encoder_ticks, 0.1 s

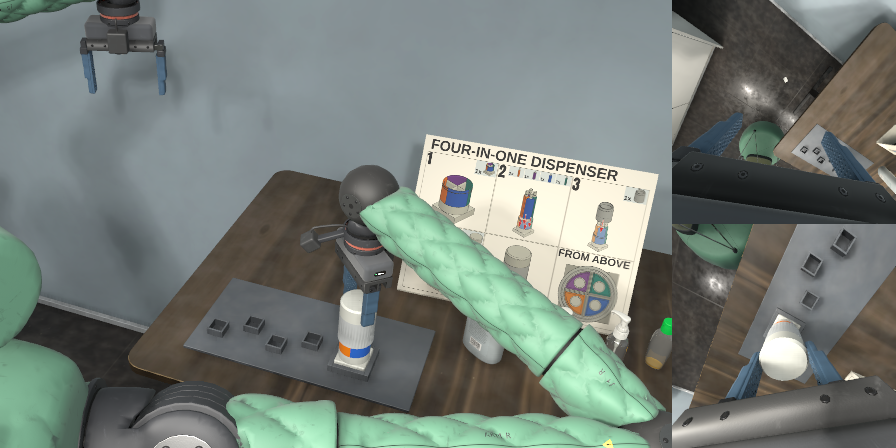R joints -33 84 51 138 99 -105 116, 447 -472 884, 0 0 -100, 94 33 0, 58. L joints 115 17 -92 81 -67 98 -115, 794 -74 1095, 0 0 -100, 0 -100 0, 110. Torso joints 449. Camera -445 -336 1661, 82 -8 -57, -6 -100 5
1667,3004,2623,3618,3175,857,3364,58,3358,2240,997,2970,1284,3166,744,110,449

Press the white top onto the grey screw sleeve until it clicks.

1668,3003,2624,3618,3177,855,3364,48,3357,2239,997,2970,1284,3166,744,110,449
